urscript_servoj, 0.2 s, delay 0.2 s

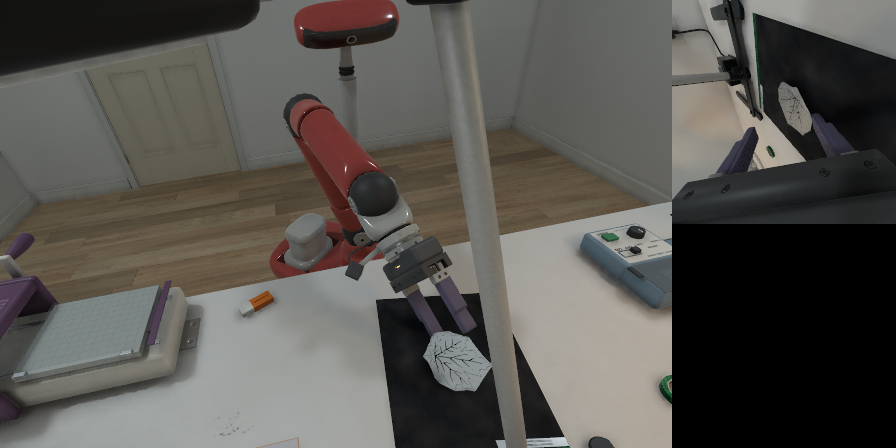R joints -32 -20 -69 109 -6 26 -106, 427 -363 49, 73 -34 -60, -54 25 -80, 75. Torso joints 168. Camera 502 -702 475, -49 65 -58, 83 56 -8
servoj([-0.5525, -0.3540, -1.2037, 1.9059, -0.1102, 0.4613, -1.8472])
rq_move(80)
set_torso([0.168])

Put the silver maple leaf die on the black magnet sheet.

servoj([-0.3498, -0.4235, -0.9943, 1.9347, -0.1641, 0.5347, -1.8066])
rq_move(15)
